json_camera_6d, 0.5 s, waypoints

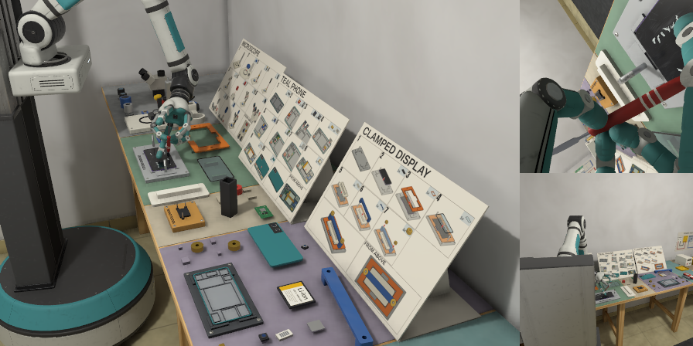R -269 -95 1604, -11 85 -52, 98 18 8, 7, tips 0 -12 131, 90 -29 145, 6 8 131, -7 8 132, -90 -29 145. Base. Camera 747, -1 -89 -46
{"arm": {"position": [-0.269, -0.095, 1.604], "rotation": [-0.163, 0.500, 0.851, 0.980, 0.181, 0.081], "gripper": 0.007, "thumb": [0.000, -0.012, 0.131], "index": [0.090, -0.029, 0.145], "middle": [0.006, 0.008, 0.131], "ring": [-0.007, 0.008, 0.132], "little": [-0.090, -0.029, 0.145]}, "base": [0.000, 0.000, 0.000]}

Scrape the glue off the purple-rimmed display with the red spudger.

{"arm": {"position": [-0.296, -0.123, 1.660], "rotation": [-0.163, 0.499, 0.851, 0.980, 0.184, 0.080], "gripper": 0.000, "thumb": [0.000, 0.000, 0.123], "index": [0.089, -0.029, 0.145], "middle": [0.001, -0.008, 0.116], "ring": [-0.003, -0.007, 0.118], "little": [-0.089, -0.029, 0.145]}, "base": [0.000, 0.001, 0.000]}
